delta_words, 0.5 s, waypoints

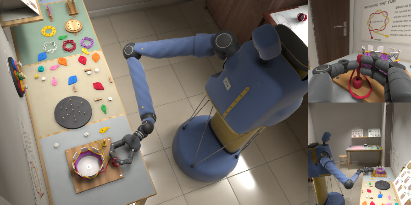R -9 1582 543, -65 0 -76, -76 0 65, 4, tips 0 -14 159, 15 12 160, -15 12 160. Base. Camera 1661, 11 86 50, 99 -13 0

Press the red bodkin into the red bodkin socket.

R down 12 near 1 close 4t500519487i500485491m500485491 B500500500
